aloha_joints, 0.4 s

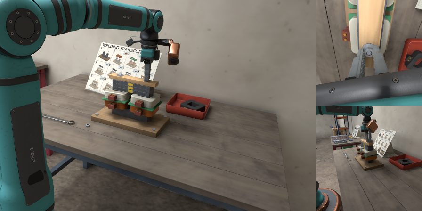R joints 0 -4 100 0 84 65, 616 5 225, 1 0 -100, 90 43 1, 17. Camera -224 -523 520, 81 44 -39, 51 -86 8
[-0.009, -0.075, 1.737, -0.001, 1.469, 1.138, 0.15]

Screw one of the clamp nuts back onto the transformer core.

[-0.008, -0.072, 1.735, 0.002, 1.483, 2.138, 0.12]
